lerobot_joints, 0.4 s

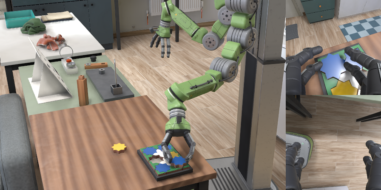R joints 39 -33 51 108 121 151 154, 334 -381 129, 19 -8 -98, 27 -95 14, 126, tips 18 -74 147, 18 74 147, -18 74 147, -18 -74 147. L joints 36 -5 41 59 124 70 -57, 453 635 55, 14 75 -65, 98 -18 1, 43, tips 18 30 147, 18 -30 146, -18 -29 146, -18 29 146. Torso joints 730. Base. Camera 729 1825 852, -12 -90 -41, -99 14 -3
{"right_j1.pos": 38.6, "right_j2.pos": -33.3, "right_j3.pos": 50.7, "right_j4.pos": 108.4, "right_j5.pos": 120.8, "right_j6.pos": 151.1, "right_j7.pos": 153.9, "right_grip.pos": 100, "right_thumb_x.pos": 18.4, "right_thumb_y.pos": -73.8, "right_thumb_z.pos": 146.7, "right_index_x.pos": 18.4, "right_index_y.pos": 73.6, "right_index_z.pos": 146.7, "right_middle_x.pos": -18.4, "right_middle_y.pos": 73.6, "right_middle_z.pos": 146.7, "right_ring_x.pos": -18.4, "right_ring_y.pos": -73.7, "right_ring_z.pos": 146.7, "left_j1.pos": 36.4, "left_j2.pos": -5.0, "left_j3.pos": 40.5, "left_j4.pos": 58.7, "left_j5.pos": 123.7, "left_j6.pos": 70.0, "left_j7.pos": -56.6, "left_grip.pos": 34, "left_thumb_x.pos": 18.4, "left_thumb_y.pos": 29.6, "left_thumb_z.pos": 146.7, "left_index_x.pos": 18.4, "left_index_y.pos": -29.6, "left_index_z.pos": 146.3, "left_middle_x.pos": -18.4, "left_middle_y.pos": -29.1, "left_middle_z.pos": 146.2, "left_ring_x.pos": -18.4, "left_ring_y.pos": 29.4, "left_ring_z.pos": 146.3, "t1.pos": 729.8, "forward.pos": 0.0, "left.pos": 0.0, "turn_left.pos": 0.0}

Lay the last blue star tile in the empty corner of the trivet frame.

{"right_j1.pos": 38.6, "right_j2.pos": -33.3, "right_j3.pos": 50.6, "right_j4.pos": 108.4, "right_j5.pos": 120.8, "right_j6.pos": 151.1, "right_j7.pos": 153.9, "right_grip.pos": 100, "right_thumb_x.pos": 18.4, "right_thumb_y.pos": -73.8, "right_thumb_z.pos": 146.7, "right_index_x.pos": 18.4, "right_index_y.pos": 73.6, "right_index_z.pos": 146.7, "right_middle_x.pos": -18.4, "right_middle_y.pos": 73.6, "right_middle_z.pos": 146.7, "right_ring_x.pos": -18.4, "right_ring_y.pos": -73.6, "right_ring_z.pos": 146.7, "left_j1.pos": 36.5, "left_j2.pos": -4.8, "left_j3.pos": 40.3, "left_j4.pos": 58.5, "left_j5.pos": 123.7, "left_j6.pos": 69.8, "left_j7.pos": -56.4, "left_grip.pos": 47, "left_thumb_x.pos": 18.4, "left_thumb_y.pos": 37.6, "left_thumb_z.pos": 146.7, "left_index_x.pos": 18.4, "left_index_y.pos": -37.6, "left_index_z.pos": 146.3, "left_middle_x.pos": -18.4, "left_middle_y.pos": -29.8, "left_middle_z.pos": 144.7, "left_ring_x.pos": -18.4, "left_ring_y.pos": 29.2, "left_ring_z.pos": 144.8, "t1.pos": 729.9, "forward.pos": 0.0, "left.pos": 0.0, "turn_left.pos": 0.0}
